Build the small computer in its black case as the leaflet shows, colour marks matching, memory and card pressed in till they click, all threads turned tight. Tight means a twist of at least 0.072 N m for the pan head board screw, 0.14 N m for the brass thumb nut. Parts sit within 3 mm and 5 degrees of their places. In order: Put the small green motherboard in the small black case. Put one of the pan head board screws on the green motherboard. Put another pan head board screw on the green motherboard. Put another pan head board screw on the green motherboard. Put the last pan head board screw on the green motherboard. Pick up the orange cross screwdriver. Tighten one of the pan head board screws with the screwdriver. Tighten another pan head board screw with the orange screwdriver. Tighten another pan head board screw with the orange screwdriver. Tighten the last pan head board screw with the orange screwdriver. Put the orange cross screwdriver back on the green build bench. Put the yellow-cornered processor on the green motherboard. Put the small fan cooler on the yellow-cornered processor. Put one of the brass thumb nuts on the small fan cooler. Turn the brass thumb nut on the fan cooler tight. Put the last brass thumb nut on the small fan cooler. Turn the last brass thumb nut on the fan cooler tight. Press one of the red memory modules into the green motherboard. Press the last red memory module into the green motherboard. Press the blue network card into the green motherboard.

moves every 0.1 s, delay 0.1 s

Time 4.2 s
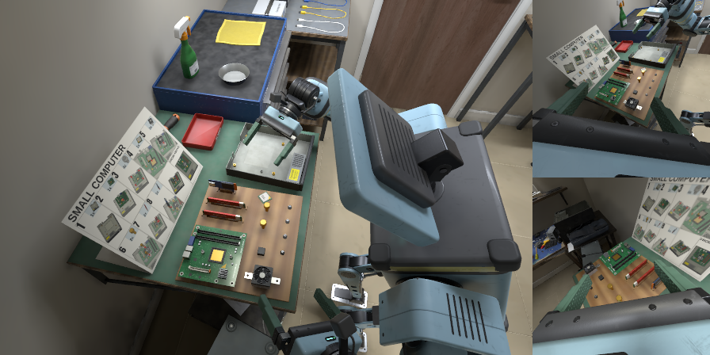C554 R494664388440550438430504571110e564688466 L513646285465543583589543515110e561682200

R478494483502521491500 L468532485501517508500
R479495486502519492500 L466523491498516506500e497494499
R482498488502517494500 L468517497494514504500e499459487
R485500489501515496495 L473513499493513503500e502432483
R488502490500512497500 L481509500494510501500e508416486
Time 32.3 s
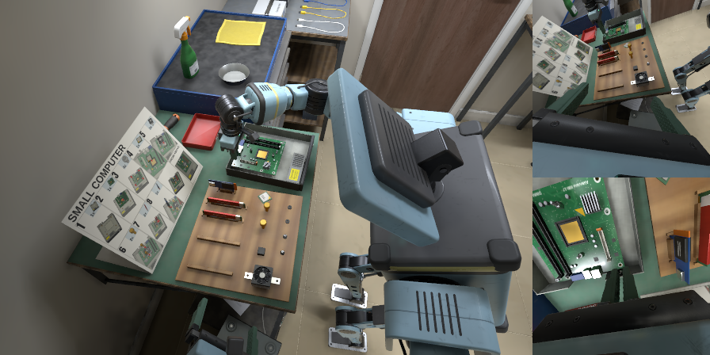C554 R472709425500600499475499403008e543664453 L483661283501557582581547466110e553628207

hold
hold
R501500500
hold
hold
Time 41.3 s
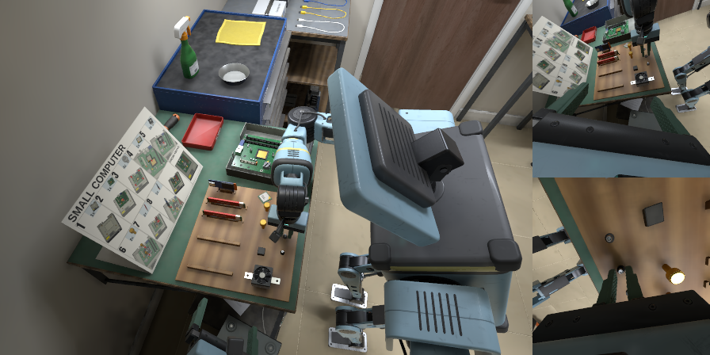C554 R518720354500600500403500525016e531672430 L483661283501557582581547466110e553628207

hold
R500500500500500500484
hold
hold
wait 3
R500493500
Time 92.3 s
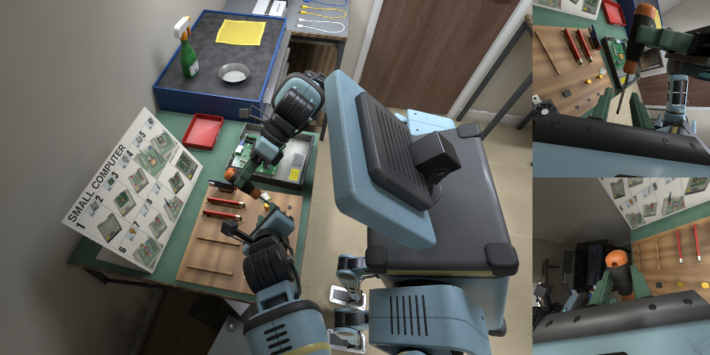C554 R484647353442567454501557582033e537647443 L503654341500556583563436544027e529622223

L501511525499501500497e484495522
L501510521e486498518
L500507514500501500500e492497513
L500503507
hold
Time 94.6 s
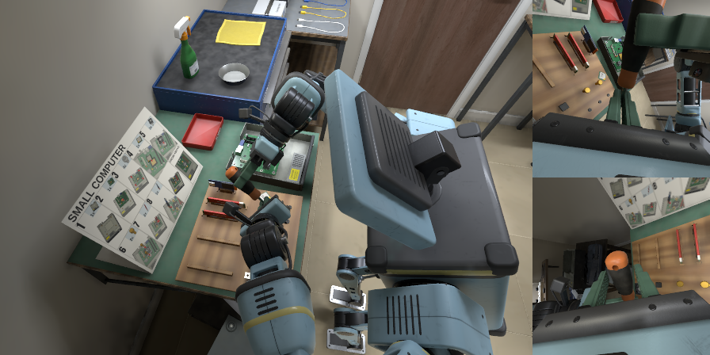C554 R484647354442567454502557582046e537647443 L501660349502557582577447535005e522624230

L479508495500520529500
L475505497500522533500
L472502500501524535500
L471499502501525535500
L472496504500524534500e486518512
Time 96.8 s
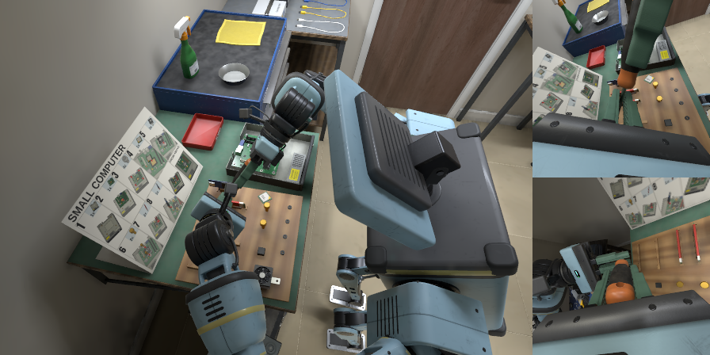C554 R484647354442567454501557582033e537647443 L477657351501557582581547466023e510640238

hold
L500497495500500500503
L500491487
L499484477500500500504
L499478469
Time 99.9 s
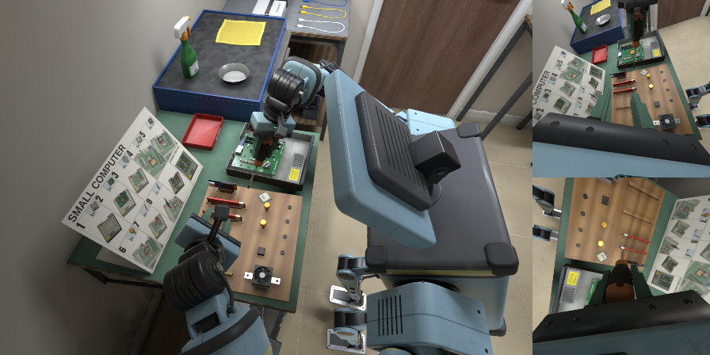C554 R499665391475595482415470456033e550648459 L476642329501558582582547466035e519638226

R510510525515459498500e513492509 Le500499500
R510510525514458497500e514488509
R510511524513458497500e512490507
R509509524512458496500e512491507
R510510525511458495500e511492506
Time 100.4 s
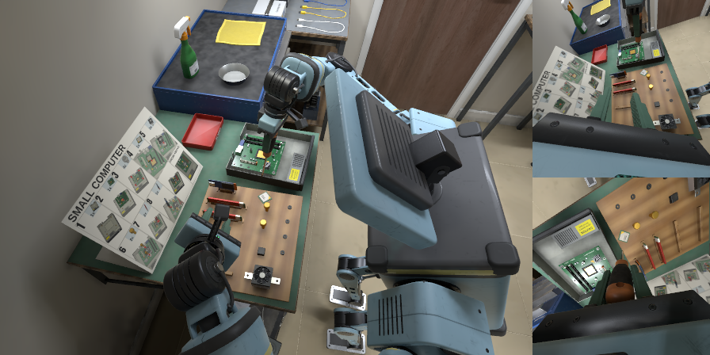C554 R504671405489599493473491404033e557644464 L476642329501558582582547466035e519638226

R509511524509460494500e510498507
R509516521507463494500e506504505
R505520514504475495500
R502519506502488498500
R501512501
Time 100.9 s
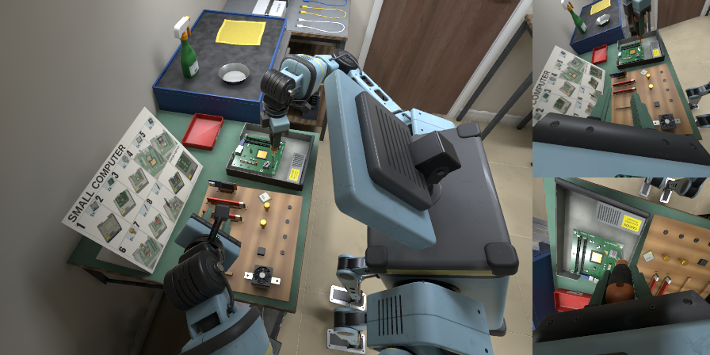C554 R508679415500600502532502405033e560646467 L476642329501558582582547466035e519638226

hold
hold
hold
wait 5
R500502501
R500504502
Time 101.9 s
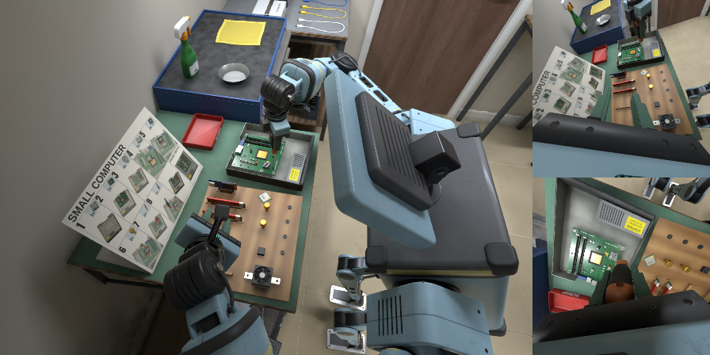C554 R508681415500600503534503406033e560647467 L476642329501558582581547466035e519638226

R500505502
R500505501
R500505500
R500505500
R500505500
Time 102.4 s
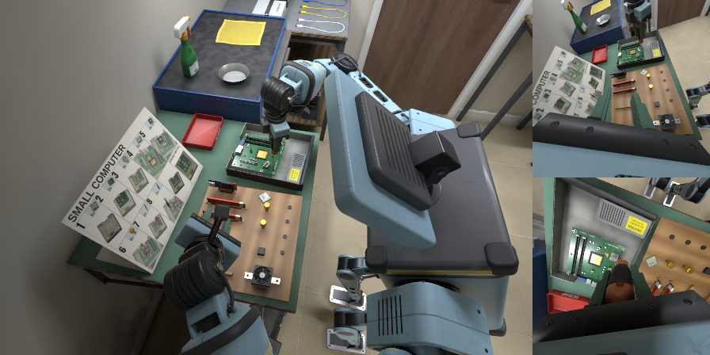C554 R508684416500600503534503406033e561648468 L476642329501558582581547466035e519638226

R500506500
hold
hold
R500506501500524499500
R500505501499548499500e501497500
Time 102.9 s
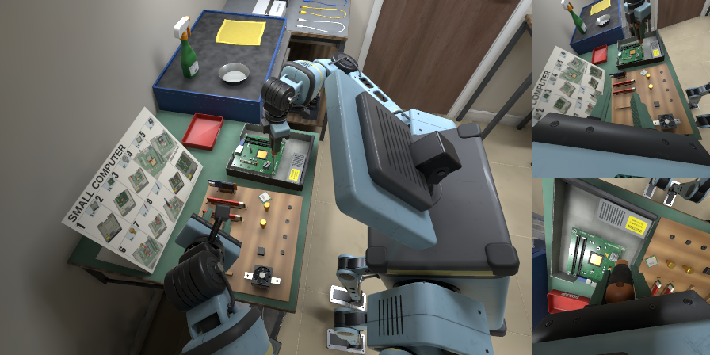C554 R508684416500600503521503402033e561648467 L477642329501558582581547466035e519638226

R501505501499558499500e503495501
R501505501499559499500e502498501
R502505500499559499500e502499501
R502505500499558499500e504497502
R502505500499559499500e503497501
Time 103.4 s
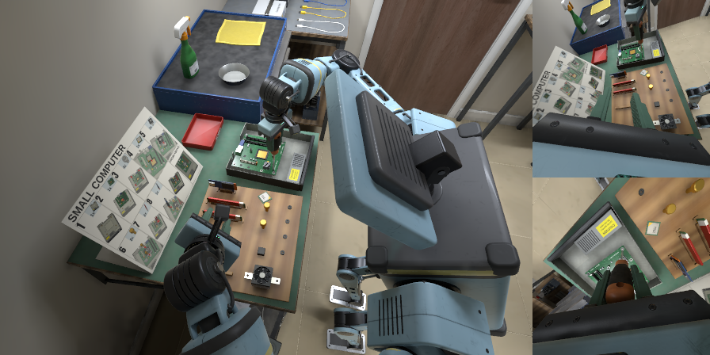C554 R509684416502600501423502436033e562645468 L476642329501558582581547466035e519638226

R502505500499559499500e503497501
R502505499499558499500
R501505499498559499500
R501505499498560499500
R501505498498559499500e503497501
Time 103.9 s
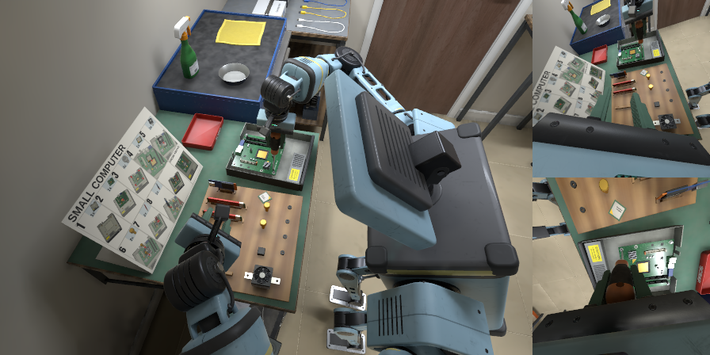C554 R509684416501600499408501539033e564643468 L477642329501558582581547466035e519638226

R501505498498559499500e503494500
R501505498498559499500e504495501
R500505498498558499500e503497501
R500505498498558499500e503497501
R500505498498559499500e502496500
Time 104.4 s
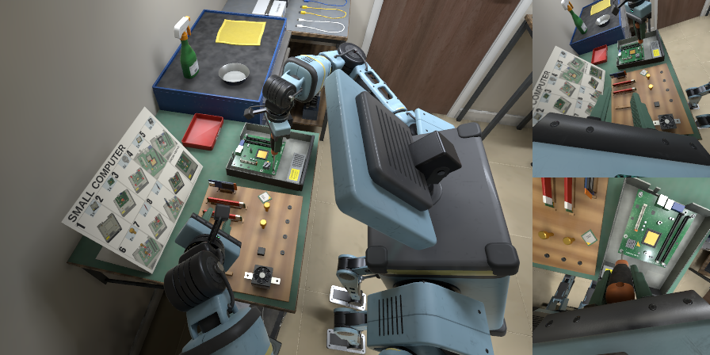C554 R509684416498600499492501600033e565640469 L477642329501558582581547466035e519638226

R500505498498559500500e502496500
R499506498498559500500e501495499
R499506499497559500500
R499506499497559500500
R499506499497558500500
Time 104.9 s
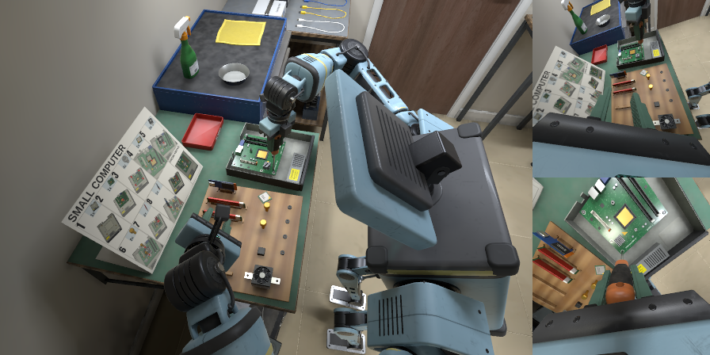C554 R509684416497600501585502552033e566637468 L477642329501558582581547466035e519638226

R498506499498558500500e500494498
R498506499498555500500e500494498
R499506499498535500500e501498500
hold
hold
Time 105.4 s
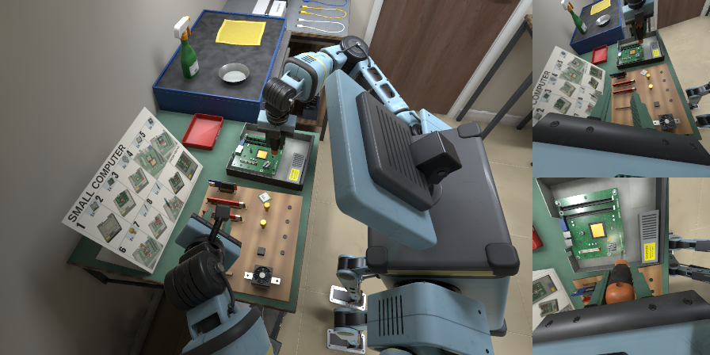C554 R508684416498600503598502481033e565634467 L477642329501558582581547466035e519638226

R499506500498501501500
hold
R498506499
R498505499
R498502499
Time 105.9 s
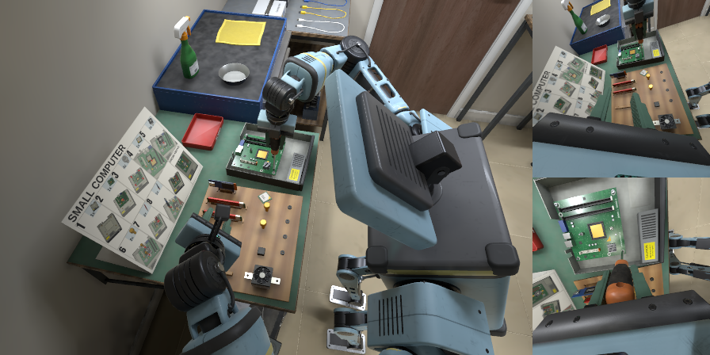C554 R508684416498600503598502481033e566634467 L477642329501558582581547466035e519638226

R499499499499496501500
R500498499499476501500
R501498499500455500500
R501499499501445500500e500505502
R500500500501443500500
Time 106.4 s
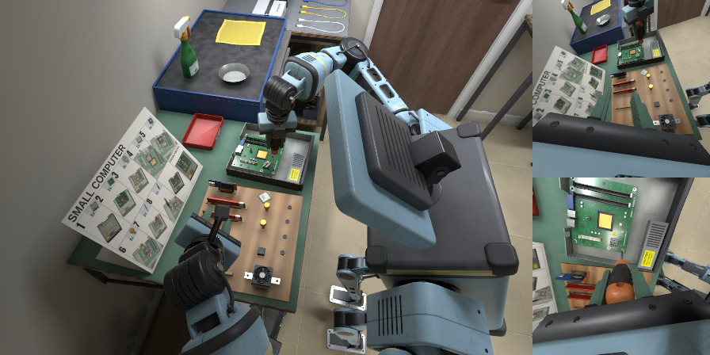C554 R508683415497600500593503536033e566636468 L476642329501558582581547466035e519638226

R501500500501443500500
R501500500501444500500
R501499500500443500500e500504501
R501500501500443499500
R501500501501443500500
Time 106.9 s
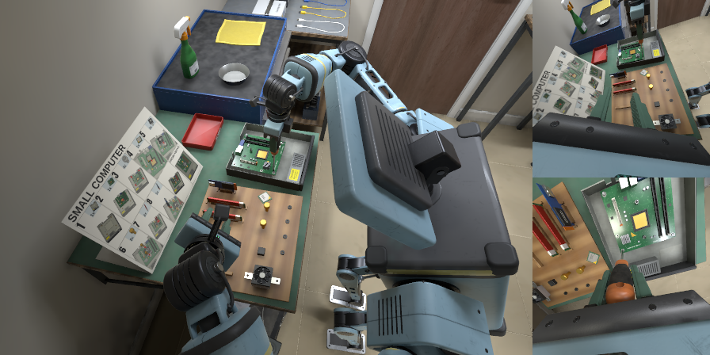C554 R509683415499600497513503599033e566639469 L476642329501558582582547466035e519638226

R501500501501443500500
R500500501500443500500e498504500
R500500501500443500500
R500500501501443500500
R500500501501443500500e496505499
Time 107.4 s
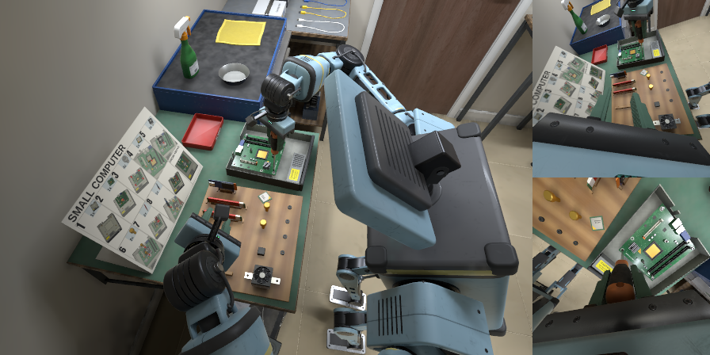C554 R509683416502600498419503559033e564643468 L476642329501558582581547466035e519638226

R500500501500443500500
R499500501500443500500e497503499
R499500501501444500500
R499499500501444500500
R499500500500443500500e498502499
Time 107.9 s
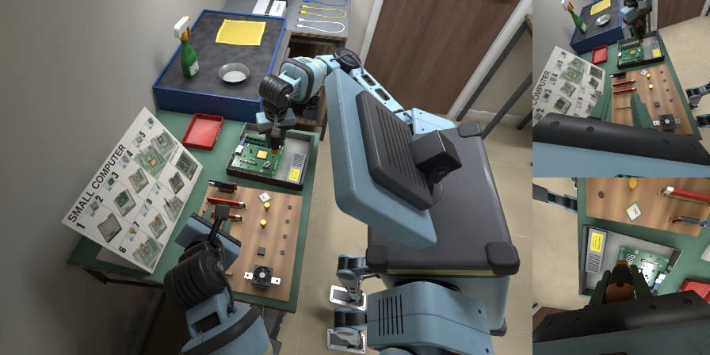C554 R509683416503600500409503458033e562645468 L476642329501558582581547466035e519638226

R499500500500443500500
R499500500501443500500
R499501499501447500500
R500503499500467500500
R500506500500492500500
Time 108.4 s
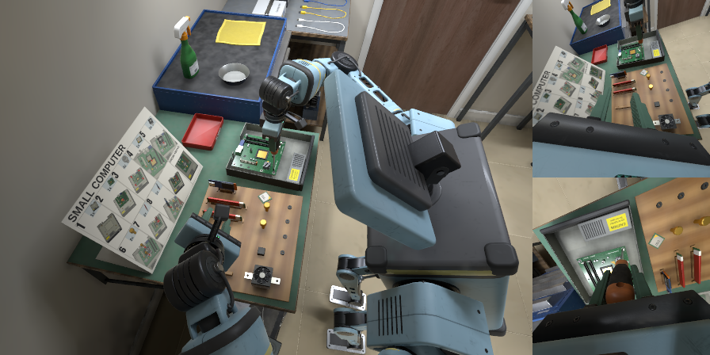C554 R508684416502600502479502402033e561647467 L476642329501558582582547466035e519638226

R500504501500522500500e502498501
R501503501500545500500e502495500
R501502501500556500500
R501502501500557500500
R501502501500557500500e503496501 L500499500
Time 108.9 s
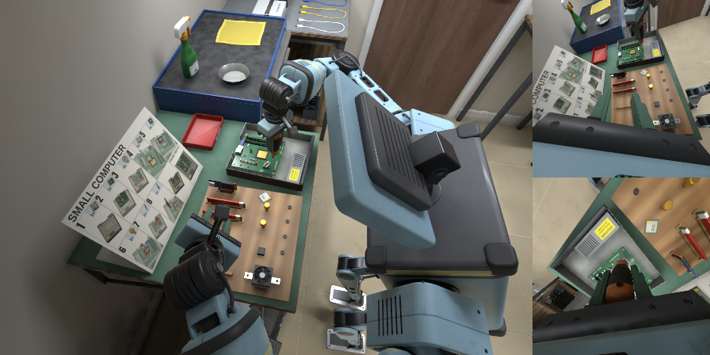C554 R509684416502600500418502443033e562646468 L476642329501558582581547466035e519638226

R501502500500557499500
R501502500500558499500
R501502500500558500500e504494501
R501502499500557500500
R500502499499557500500
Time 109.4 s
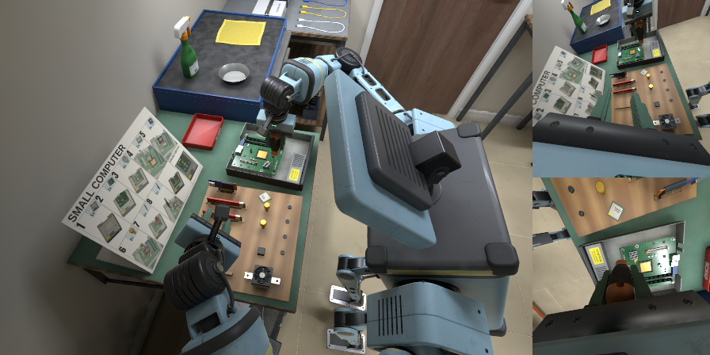C554 R509684416502600498411502545033e564644469 L477642329501558582581547466035e519638226

R500502499499557500500
R499502499499558500500e503494500
R499502499499557500500
R499502499499556500500
R499502499500557500500e502495500
